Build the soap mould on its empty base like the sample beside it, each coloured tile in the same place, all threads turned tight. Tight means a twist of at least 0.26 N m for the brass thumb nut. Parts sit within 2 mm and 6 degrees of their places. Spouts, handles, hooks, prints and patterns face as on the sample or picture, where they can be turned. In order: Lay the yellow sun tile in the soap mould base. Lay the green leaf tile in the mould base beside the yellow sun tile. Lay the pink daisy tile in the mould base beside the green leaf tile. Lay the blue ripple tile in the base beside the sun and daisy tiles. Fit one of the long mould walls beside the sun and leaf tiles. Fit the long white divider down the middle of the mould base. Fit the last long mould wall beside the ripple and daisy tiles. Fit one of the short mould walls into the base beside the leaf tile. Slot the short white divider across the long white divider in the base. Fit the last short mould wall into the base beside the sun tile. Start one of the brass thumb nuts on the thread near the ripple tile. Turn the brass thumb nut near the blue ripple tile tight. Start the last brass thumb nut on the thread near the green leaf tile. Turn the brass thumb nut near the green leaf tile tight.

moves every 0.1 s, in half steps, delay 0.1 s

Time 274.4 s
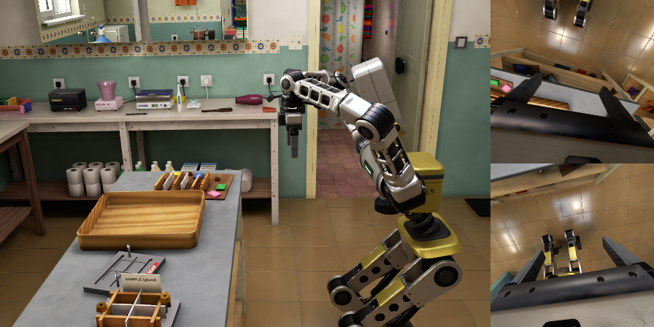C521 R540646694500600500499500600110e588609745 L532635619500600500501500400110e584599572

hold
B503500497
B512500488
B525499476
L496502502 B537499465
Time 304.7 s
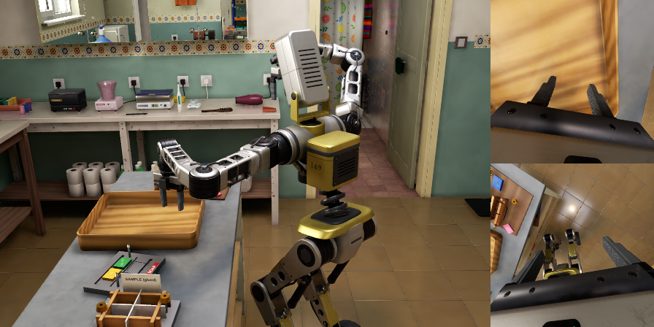C521 R537624762500600500576500566110e607588759 L433692646500600500587500450060e460642581

L546500594500508500500
L545500592501510499500
L543500594501510499500
Re500498500 L545500595501508501500e446492589
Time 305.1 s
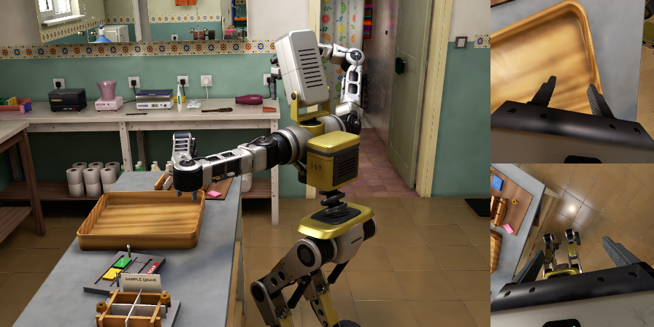C521 R537624762500600500576500566110e607588759 L441692663500600499583500445060e450642592

L545500595501508501500
L543500594500510500500
L545502592501510499500
L546500594501508499500
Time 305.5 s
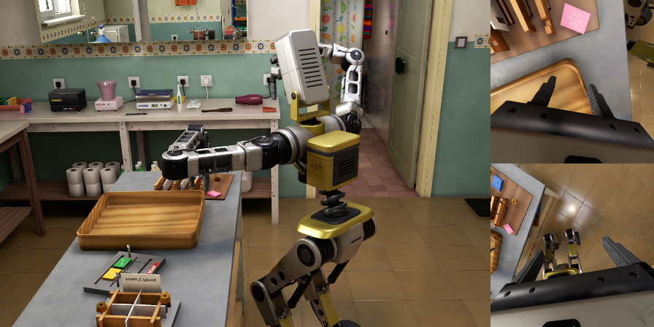C521 R537624762500600500576500566110e607587759 L452692687500600499579500439060e437641619

L546502591500508500500
L537520577500508500500e492500589
L527540556
L514546529503502500500
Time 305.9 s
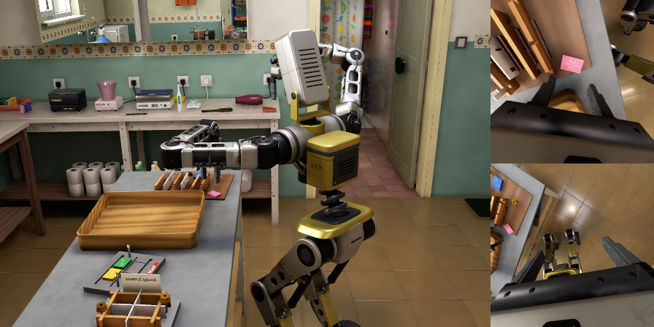C521 R537624762500600500576500566110e607587759 L461695705500600499575499434060e435641639

L503542508
L500524500
hold
hold
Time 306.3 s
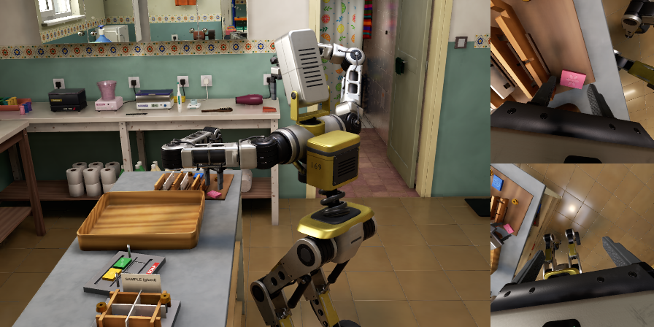C521 R537624762500600500576500566110e607587759 L462702707500600500575500434060e435644640

L501514499
L503530500
L503534500
L501530501
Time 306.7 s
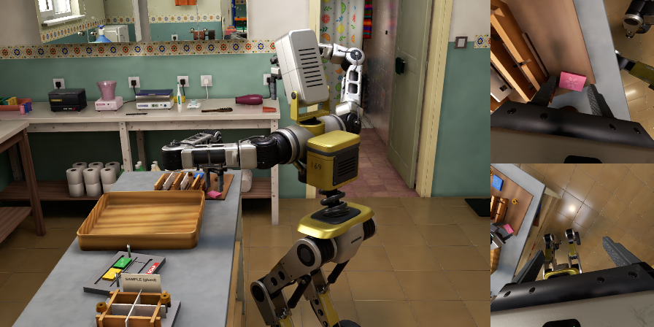C521 R537624762500600500576500566110e607587759 L462705707500600500575500434060e435645640

L500518500
hold
hold
L500500500500502500485
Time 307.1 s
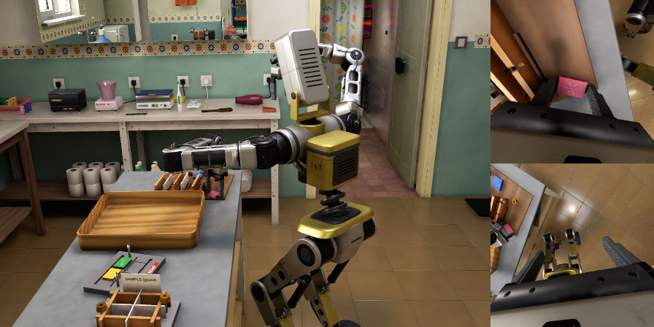C521 R537624762500600500576500566110e607587759 L463709707500600500575500434060e435647640

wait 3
L500500500500500500494
hold
hold
L500478500
